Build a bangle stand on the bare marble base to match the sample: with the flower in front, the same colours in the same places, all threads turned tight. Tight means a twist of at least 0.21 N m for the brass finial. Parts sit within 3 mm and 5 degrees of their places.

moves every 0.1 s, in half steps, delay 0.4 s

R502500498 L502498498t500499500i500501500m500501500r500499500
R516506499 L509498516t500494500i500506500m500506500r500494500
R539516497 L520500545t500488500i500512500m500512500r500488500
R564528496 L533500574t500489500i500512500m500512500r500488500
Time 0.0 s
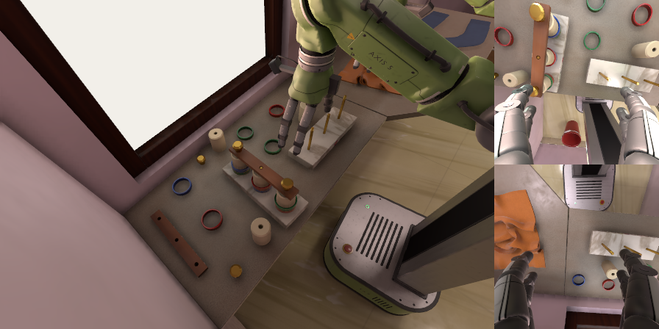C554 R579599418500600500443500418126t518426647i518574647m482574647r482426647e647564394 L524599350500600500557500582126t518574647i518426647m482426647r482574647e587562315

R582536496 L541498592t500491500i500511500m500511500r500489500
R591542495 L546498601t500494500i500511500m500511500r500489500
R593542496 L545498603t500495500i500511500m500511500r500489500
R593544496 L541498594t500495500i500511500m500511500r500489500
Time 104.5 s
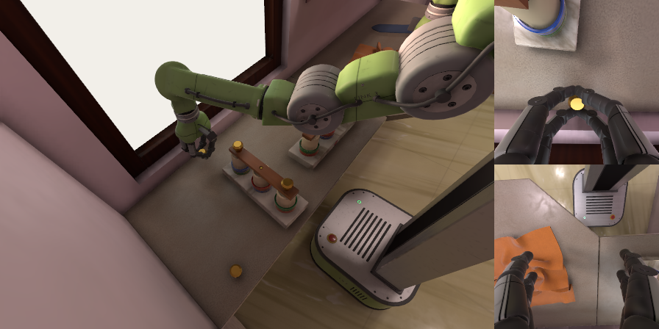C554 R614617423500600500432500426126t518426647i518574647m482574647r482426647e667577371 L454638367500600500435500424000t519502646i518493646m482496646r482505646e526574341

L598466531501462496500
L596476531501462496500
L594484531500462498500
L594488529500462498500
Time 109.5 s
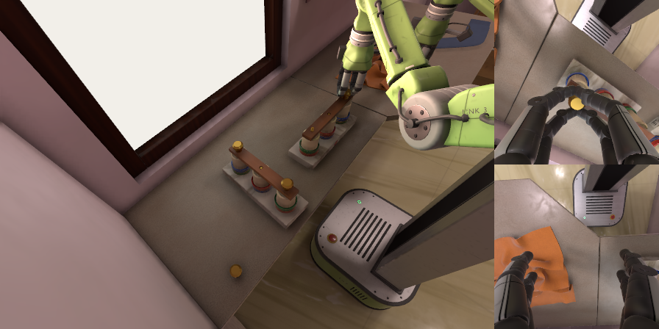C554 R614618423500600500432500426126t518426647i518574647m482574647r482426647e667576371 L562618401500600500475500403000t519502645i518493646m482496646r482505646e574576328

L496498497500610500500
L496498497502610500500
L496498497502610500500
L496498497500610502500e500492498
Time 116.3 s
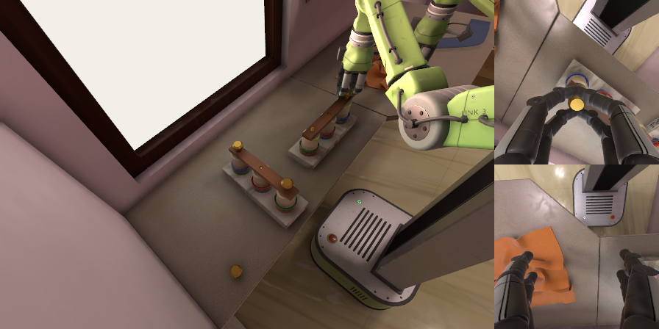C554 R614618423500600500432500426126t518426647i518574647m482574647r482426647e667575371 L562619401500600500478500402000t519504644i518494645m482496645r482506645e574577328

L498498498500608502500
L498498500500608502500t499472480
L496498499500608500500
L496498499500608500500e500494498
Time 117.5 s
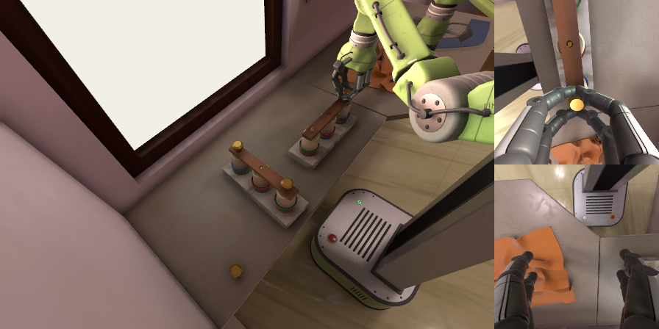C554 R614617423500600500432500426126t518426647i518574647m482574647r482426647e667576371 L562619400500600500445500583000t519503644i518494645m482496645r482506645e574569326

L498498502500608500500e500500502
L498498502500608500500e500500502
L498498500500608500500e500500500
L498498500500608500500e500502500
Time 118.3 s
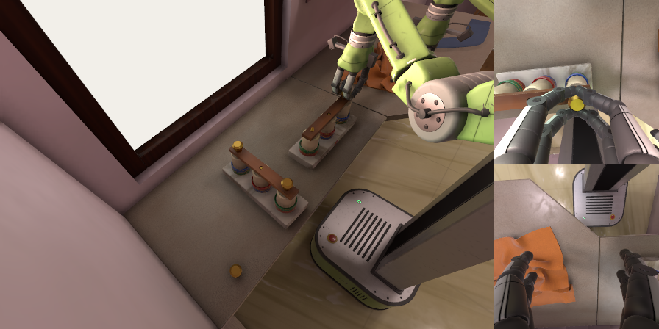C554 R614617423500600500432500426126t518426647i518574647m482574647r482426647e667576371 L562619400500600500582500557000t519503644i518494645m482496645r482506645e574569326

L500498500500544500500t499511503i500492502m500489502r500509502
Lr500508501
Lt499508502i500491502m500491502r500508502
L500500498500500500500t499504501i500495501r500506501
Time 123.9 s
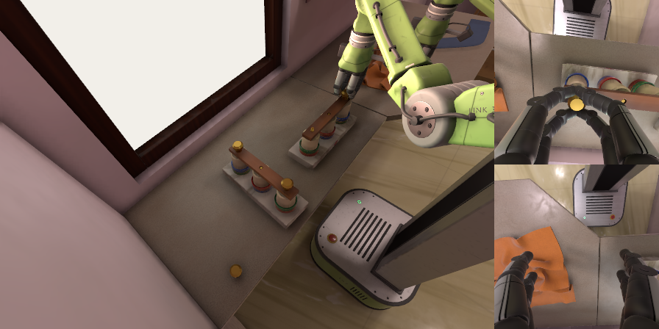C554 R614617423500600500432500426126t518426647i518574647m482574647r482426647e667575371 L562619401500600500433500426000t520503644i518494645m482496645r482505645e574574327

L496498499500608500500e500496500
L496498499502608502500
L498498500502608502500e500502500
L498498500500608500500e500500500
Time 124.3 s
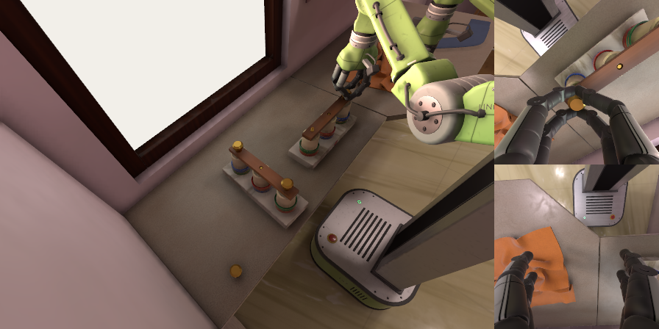C554 R614617423500600500432500426126t518426647i518574647m482574647r482426647e667575371 L562619401500600500400500495000t520503644i518494645m482496645r482505645e574570326

L496498499500608500500e500500502
L496498499500608500500e500500502
L498498500500608502500
Re500498500 L498498500502608500500e500502500
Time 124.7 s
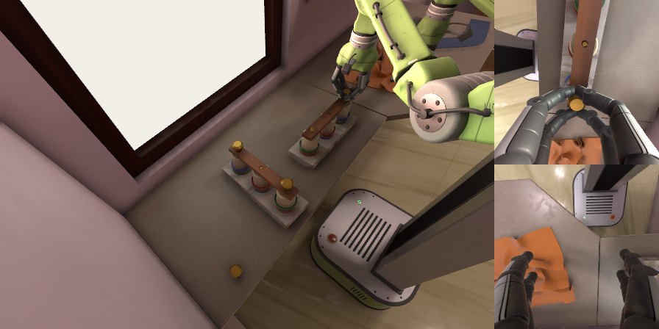C554 R615617423500600500432500426126t518426647i518574647m482574647r482426647e667576371 L562619400500600500425500566000t520503644i518494645m482496645r482505645e574570326

L498498500502608500500e500504500
L498498502500608500500e500502502
L498498502500610502500e500500502
L498498502500610500500
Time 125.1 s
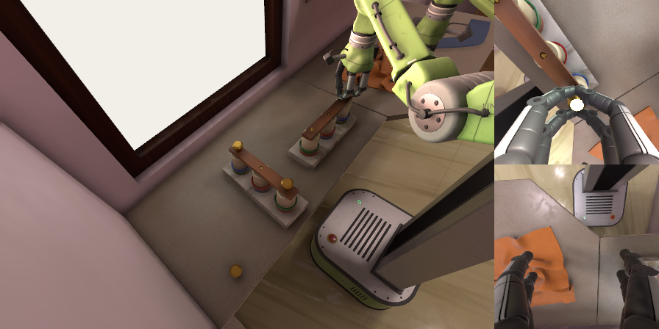C554 R614617423500600500432500426126t518426647i518574647m482574647r482426647e667576371 L562619400500600499493501600000t520503644i518494645m482496645r482505645e574569326

L498498500500608500500
L498498500500608500500
L500498500502608500500t498475482i500540469m500538469r500461469
L500498500500608500500t499488493i500524486m500522486r500477486
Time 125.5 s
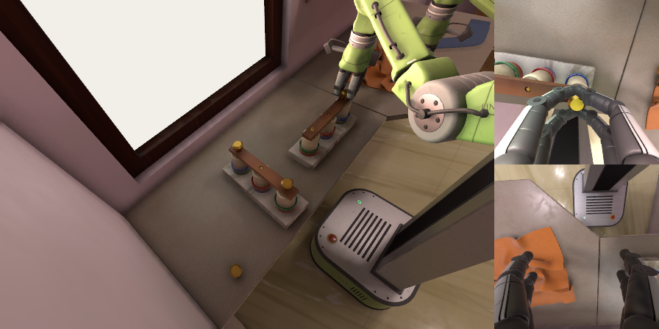C554 R614617423500600500432500426126t518426647i518574647m482574647r482426647e667575371 L562619400500600500565500576000t520503644i518494645m482496645r482505645e574570326

L500498500500586500500t499505500i500501498m500499498r500500498
L500498500500544500500t499511502i500492501m500490501r500509501
Lt499510502
Lt499509503i500491502m500491502r500508502
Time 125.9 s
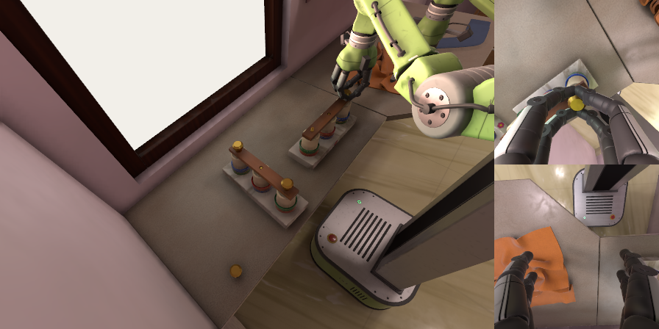C554 R614617423500600500432500426126t518426647i518574647m482574647r482426647e667575371 L562619400500600500600500509000t520503644i518494645m482496645r482505645e575566325

Li500496501r500507501
Lt500501501m500498501r500503501
L500500500500492500500r500501500
L498500500500456500500r500499500
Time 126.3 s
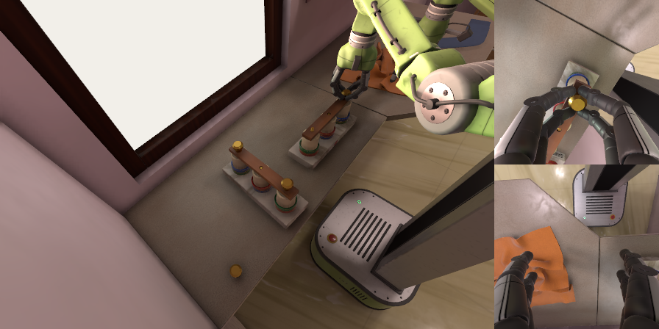C554 R614617423500600500432500426126t518426647i518574647m482574647r482426647e667575371 L561619401500600500595500470006t519511645i518489646m482489645r482510646e575564325

L498500498500418500500t500499499m500501500
L500500498500396500500
L500498500500392500500r500499500
L500500500500392500500
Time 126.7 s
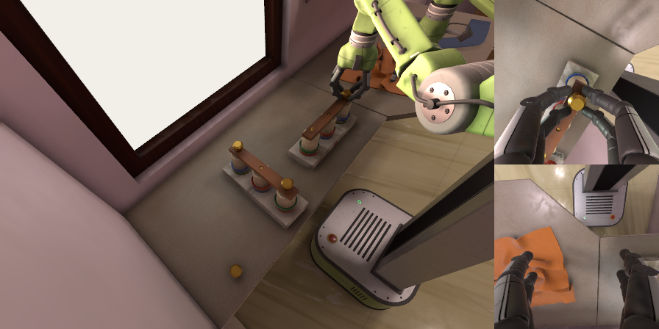C554 R614617423500600500432500426126t518426647i518574647m482574647r482426647e667575371 L562619401500600500596500472014t519515647i518485647m482485647r482516647e575564325

L500500500500392500500
L500500498500392500500
L500500498500392500500
L500500498500392500500
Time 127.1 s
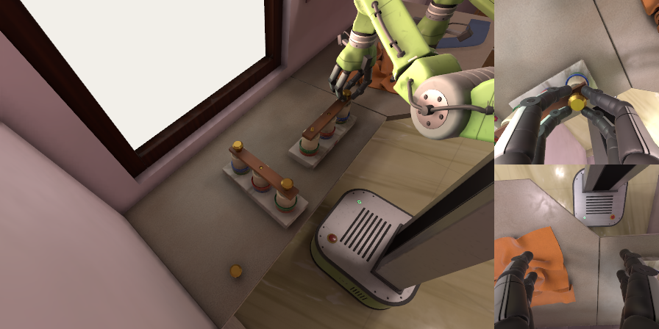C554 R614617423500600500432500426126t518426647i518574647m482574647r482426647e667575371 L561619400500600500593500537013t519514646i518485647m482486647r482515647e574568326

L500500500500392500500
L500498500500392500500
L500498500500392500500
L500500498500392500500
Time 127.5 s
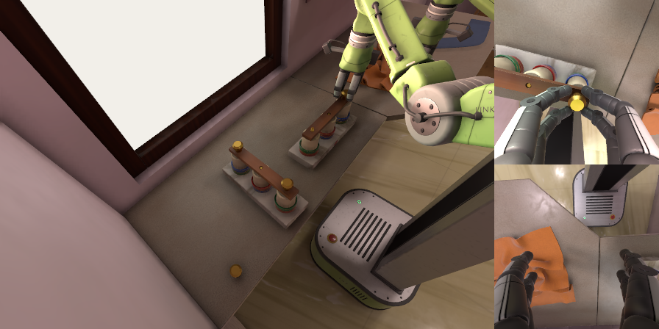C554 R614617423500600500432500426126t518426647i518574647m482574647r482426647e667575371 L561619400500600500540500592013t519514646i518485647m482486647r482515647e574573326

L500500500500392500500
L500500500500392500500e500506502
L500500500500392500500
Re500500500 L500500498500392498500e500498500
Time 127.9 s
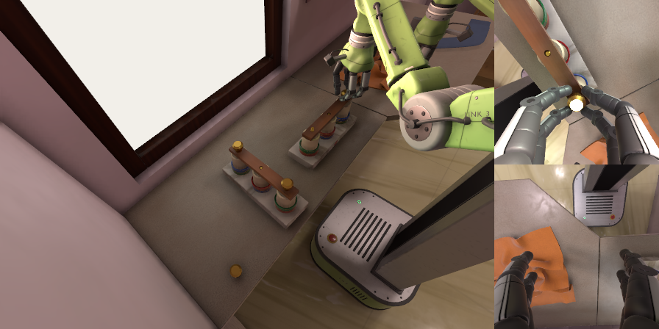C554 R614617423500600500432500426126t518426647i518574647m482574647r482426647e667575371 L561619401500600500464500593013t519514646i518485647m482486647r482515647e574577327

Re500504500 L500500498500392498500t500498500i500503500m500503500r500497500e500494498
L500500498500392500500t500496500i500505500m500505500r500495500
L500500500500400500500m500506500r500495500
L500498500500436500500t500496501i500505500m500506500r500495500
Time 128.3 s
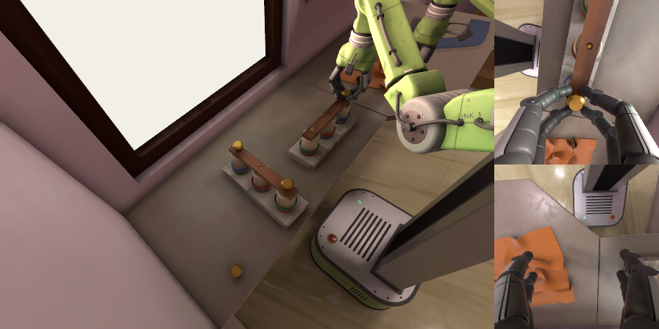C554 R614617423500600500432500427126t518426647i518574647m482574647r482426647e667575371 L561619401500600500409500541013t519514646i518485647m482486647r482515647e574579328

L500500500500474500500t500496500i500505500m500500499r500495500
Lt500495500i500505500r500494500
Lt500499499i500502499m500503499r500498499
Lt500486493i500520489m500523490r500480489
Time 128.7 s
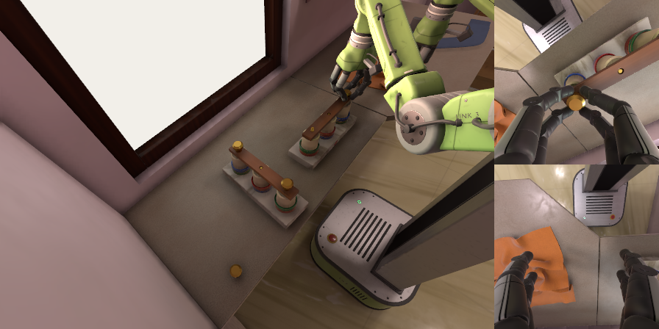C554 R614617423500600500432500426126t518426647i518574647m482574647r482426647e667576371 L562619400500600500405500467006t519511646i518489647m482489647r482511647e574580328

L500500500500508500500t500474484i500537474m500540475r500464474
L500500500500542500500t500471481i500541469m500542469r500460469
L498498500500582500500t499471479i500542466m500543465r500459466
L498498498500602500500t498471479i500544464m500543464r500457464
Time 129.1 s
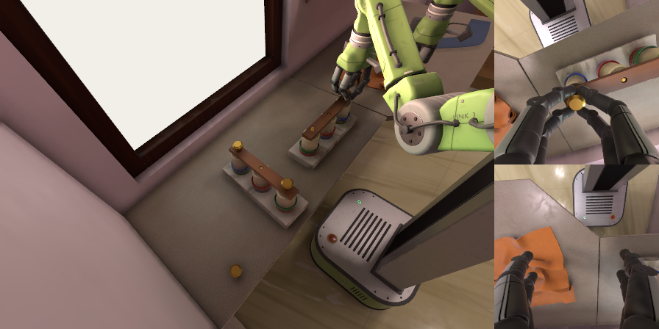C554 R614617423500600500432500426126t518426647i518574647m482574647r482426647e667576371 L562619400500600500410500457001t519508647i518491647m482489646r482508648e574581328

L498498498500606500500
L498498500500606500500
L498498500500608500500
L498498500502608500500
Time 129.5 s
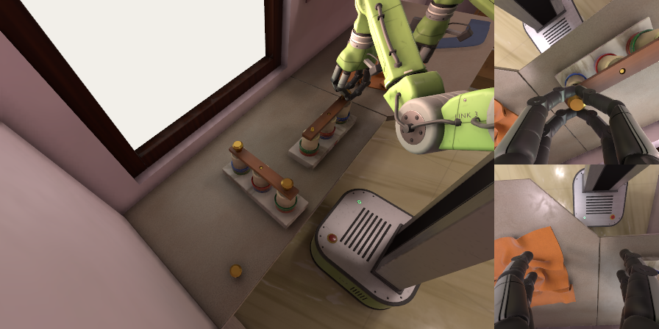C554 R614617423500600500432500426126t518426647i518574647m482574647r482426647e667576371 L562619401500600500401500484000t520503644i518494645m482495645r482505645e574580328

L498498500502606500500
L498498500502606502500
L498498500500606502500
L498498500500606500500
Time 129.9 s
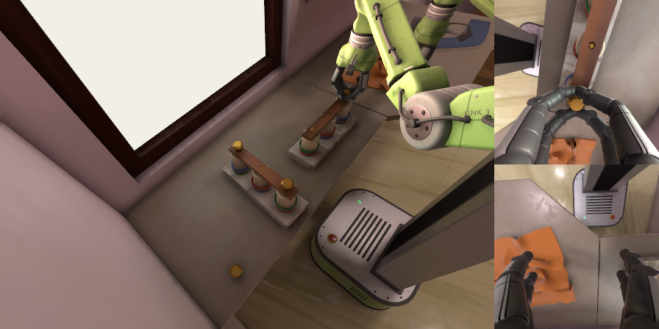C554 R614617423500600500432500426126t518426647i518574647m482574647r482426647e667576371 L562620401501600500417501556000t519503644i518494645m482495645r482505645e574576327

L498498500500606500500
L498498500502606500500e500498498
L498498500502606500500
L498496500500608500500e500502502
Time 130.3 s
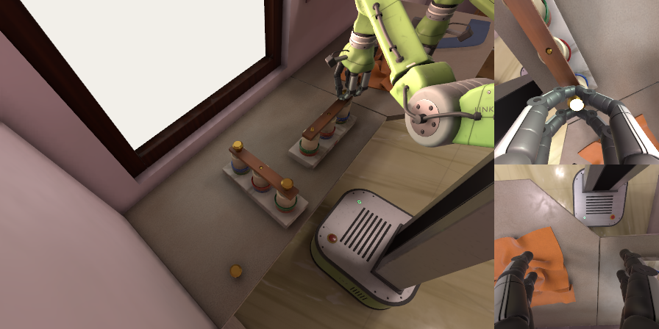C554 R614617423500600500432500426126t518426647i518574647m482574647r482426647e667576371 L562620400500600500479500598000t519503644i518494645m482495645r482505645e574572326

L498498500500606500500e500500502
L498498500500606500500e500500500
L498498500502606500500t499472479e500498500
L500498502500606500500
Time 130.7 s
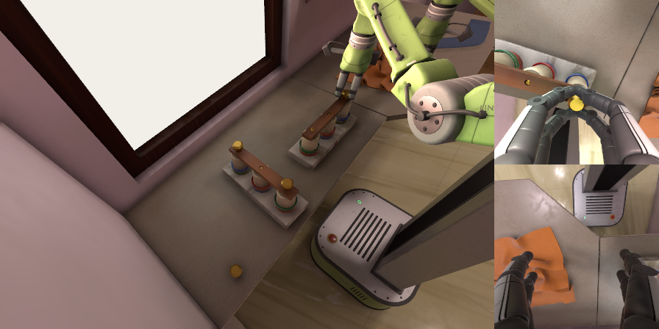C554 R614618423500600500432500426126t518426647i518574647m482574647r482426647e667576371 L562620400500600500552500585000t519503644i518494645m482496645r482505645e574570326

L500498500500600500500t499475482i500541468m500539469r500460468
L502498500500566500500t499473480i500544464m500541465r500457464
hold
hold
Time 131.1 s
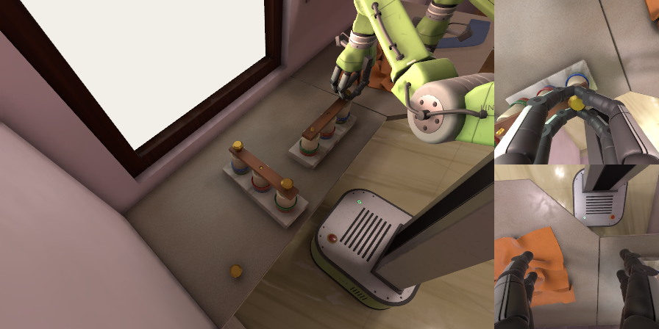C554 R614617423500600500432500426126t518426647i518574647m482574647r482426647e667576371 L561620400500600500597500526000t519502644i518493646m482497645r482505645e574570326

hold
L502498500500498500500t498477484i500540469m500537470r500461469
L502498500500494500500t499494495i500520487m500517488r500481487
L502498500500490500500t499516502i500492499m500489500r500509499
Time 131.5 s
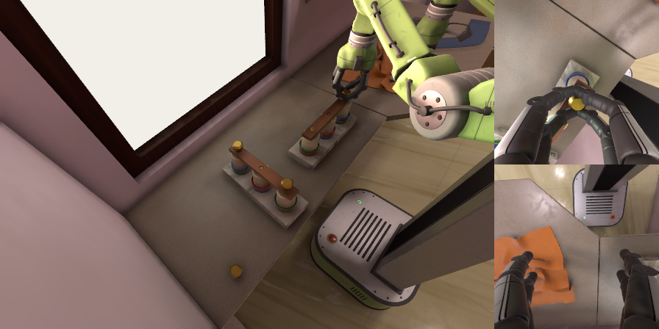C554 R614617423500600500432500426126t518426647i518574647m482574647r482426647e667576371 L561619400500600499598500478000t520502643i518493646m482497645r482506646e574568326

L502498498500484500500t499523503i500482501m500478502r500519501
L502496498502452500500t499522503r500519502
L502498500502416500500t499515502i500484502m500484502r500519502
L500500500500396500500t499505501i500493501r500507501
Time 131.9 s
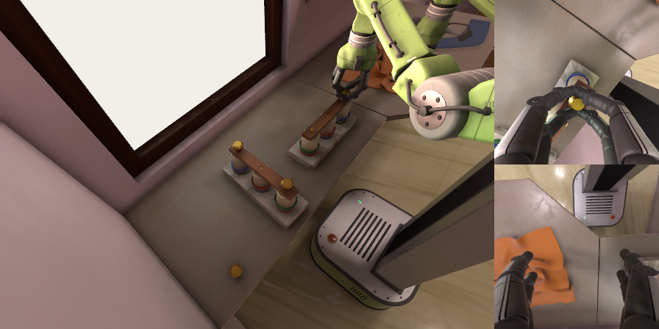C554 R614617423500600500432500426126t518426647i518574647m482574647r482426647e667576371 L561619400500600499598500481000t520503644i518493645m482496645r482506645e574568326

L498500500500392500500t499500500i500498500r500502500
L500500498500392500500m500499500
L502500498500400498500t500499500
L507500495500436500500r500499500
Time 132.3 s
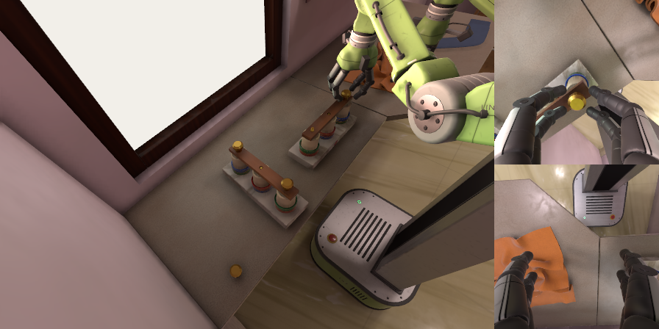C554 R614617423500600500432500426126t518426647i518574647m482574647r482426647e667576371 L562619401500600500597500523035t519527647i518475647m482476647r482526646e574570326

L512500490
L519498487500496500500
L521498488
L516498491
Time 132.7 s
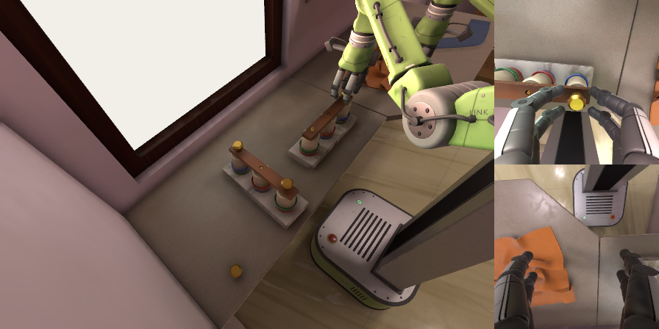C554 R614617423500600500432500426126t518426647i518574647m482574647r482426647e667576371 L562619400500600500558499582035t518526647i518475647m482474647r482526646e574574327

hold
hold
Lt500496500i500503500m500503500r500498500
Lt500494500i500505500m500505500r500495500
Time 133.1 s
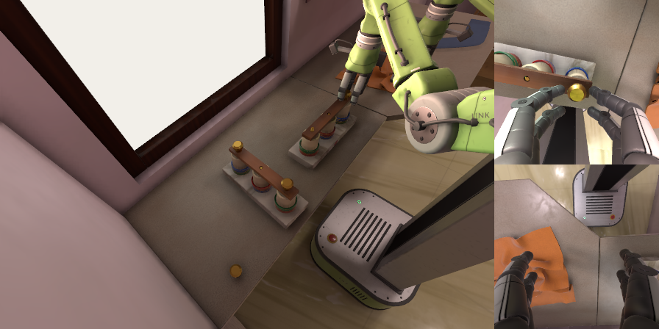C554 R614617423500600500432500426126t518426647i518574647m482574647r482426647e667576371 L565619398500600500554500584035t518526647i518475647m482474647r482526646e575575324

hold
Lt500494500i500505500m500505500r500495500
Lt500497500i500505500m500505500r500495500
Lt500499499i500500499m500505500r500495500
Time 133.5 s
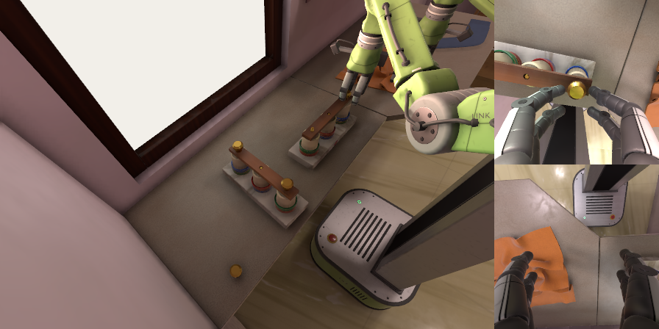C554 R614617423500600500432500426126t518426647i518574647m482574647r482426647e667576371 L566619398500600500554500584032t518524647i518476646m482475647r482525646e575575324

Li500500499m500505500r500495500
Lm500505500r500495500
Lm500505500r500495500
Li500499500m500505500r500495500
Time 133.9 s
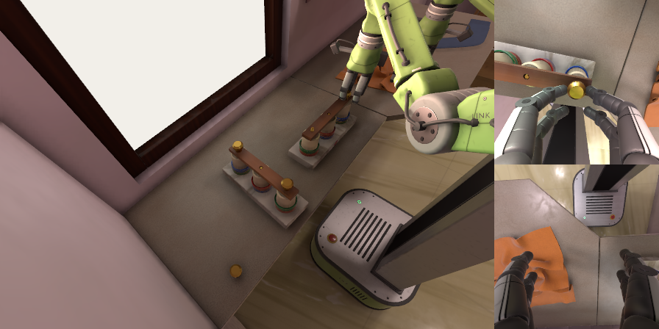C554 R614617423500600500432500426126t518426647i518574647m482574647r482426647e667576371 L566619398500600500554500584025t518520647i518479647m482481647r482519646e575575324

Lt501500500m500505500r500495500
Lm500505500r500495500
Lm500505500r500495500
Lm500505500r500495500
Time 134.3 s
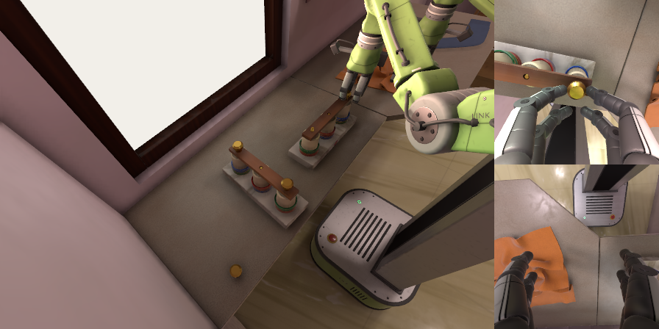C554 R614617423500600500432500426126t518426647i518574647m482574647r482426647e667576371 L566619398500600500554500584026t518521647i518478646m482487647r482513647e575575324

Lt499494498i500508498m500508496r500492496
Lt499480492i500528489m500526485r500475485
Lt499468483i500543475m500539469r500461469
Lt500466480i500545470m500542464r500458464
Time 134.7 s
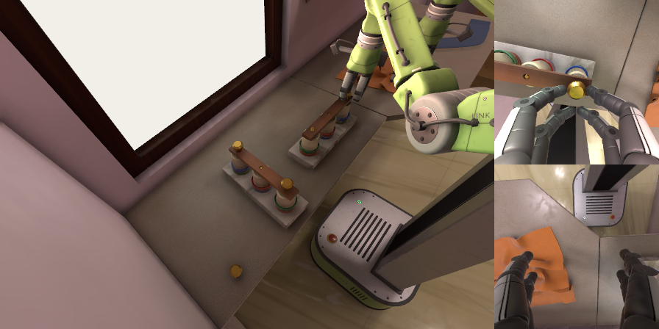C554 R614617423500600500432500426126t518426647i518574647m482574647r482426647e667576371 L566619398500600500554500584027t519521647i518477646m482492647r482508647e575575324

L500500500500502500500t500465480i500545470m500542464r500458465
L498500498500512500500t500466480m500542465
L497498495500522500500
L497498495500528500500
L497498495500530500500
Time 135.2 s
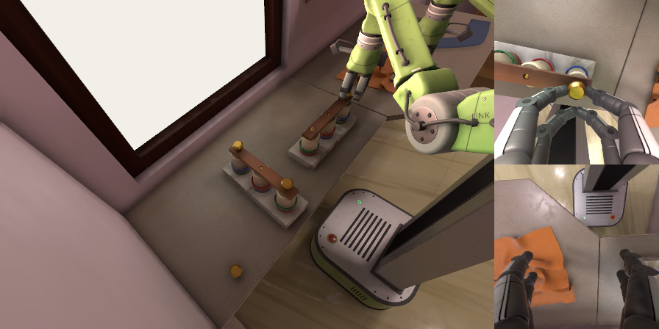C554 R614617423500600500432500426126t518426647i518574647m482574647r482426647e667576371 L566619398500600500554500584021t518518646i518481645m482496645r482505645e575575324

L497498495500530500500
L496498497500528500500
L498498498500520500500
hold
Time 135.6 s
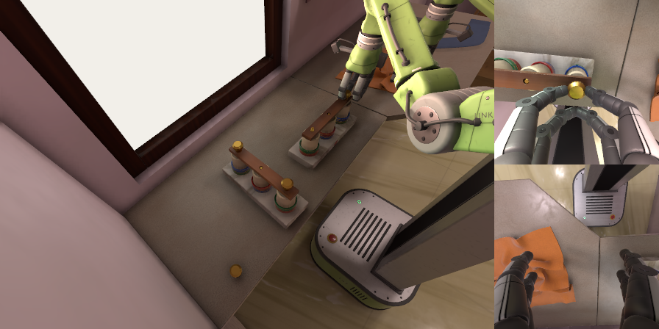C554 R614617423500600500432500426126t518426647i518574647m482574647r482426647e667576371 L565619398500600500564500577021t519518645i518481645m482496645r482505645e575574324

hold
hold
hold
hold
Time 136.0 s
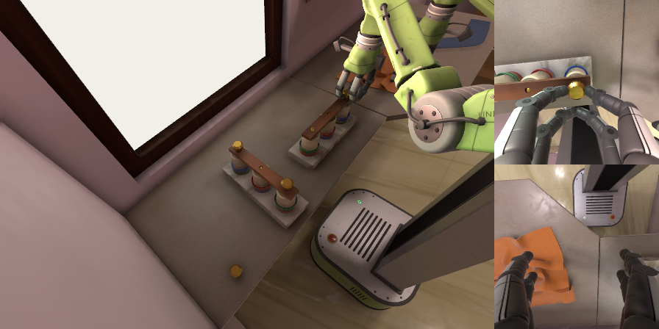C554 R614617423500600500432500426126t518426647i518574647m482574647r482426647e667576371 L565619397501600499577500564020t519517645i518481645m482496645r482505645e575573323

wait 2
L498498500502514500500
L496498499502526500500
L494496499500534500500
L494496499500532500500
L496498499500522500500
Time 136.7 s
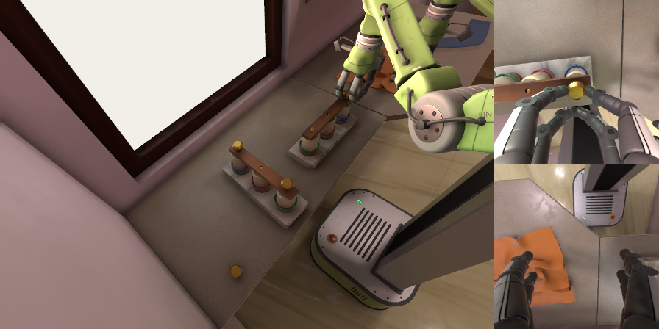C554 R614617423500600500432500426126t518426647i518574647m482574647r482426647e667576371 L565619397501600499577500563020t519517645i518481645m482496645r482505645e575573323

hold
hold
L498498498502514500500
L498498498502524500500
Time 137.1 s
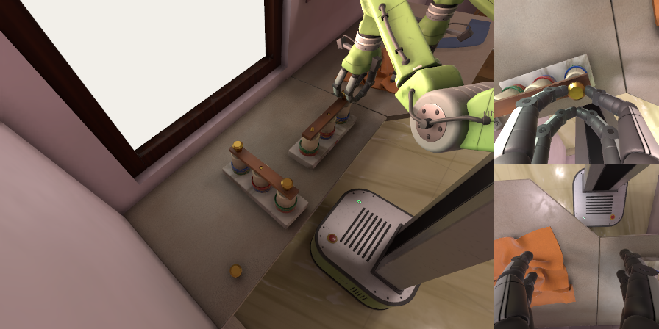C554 R614617423500600500432500426126t518426647i518574647m482574647r482426647e667576371 L564619397501600499589500546020t519517645i518481645m482496645r482505645e575572323

hold
L498496500500508500500
L500498500
hold
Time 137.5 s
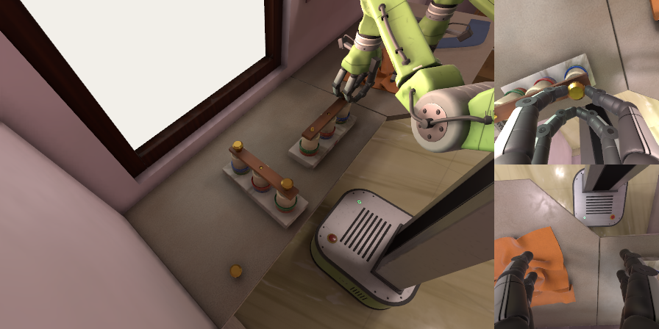C554 R614617423500600500432500426126t518426647i518574647m482574647r482426647e667576371 L564619396501600500592500540020t520517645i518481645m482496645r482505645e575571322

L500498500500504500500
L498498498500514500500
L496498497502524500500
L498498498502520500500
hold
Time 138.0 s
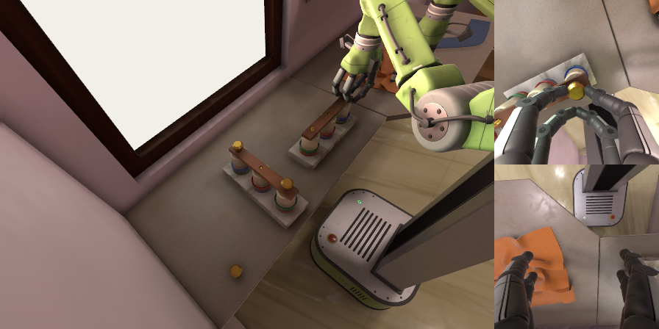C554 R614617423500600500432500426126t518426647i518574647m482574647r482426647e667576371 L564619396500600500593500536020t520517645i518481645m482496645r482505645e575571322

Lt498467481i501546469
Li501546469
L500498500500504500500i501546469
L498498500500514500500i501546469
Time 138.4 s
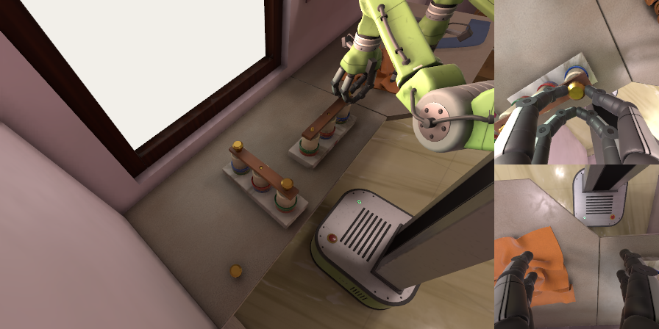C554 R614617423500600500432500426126t518426647i518574647m482574647r482426647e667576371 L563619396500600500597500526020t520517645i518481645m482496645r482505645e575571322

L498498500500524500500i501546469
L498498500500520500500i501545469
Li502546469
Li502545470
L501498496i502545470
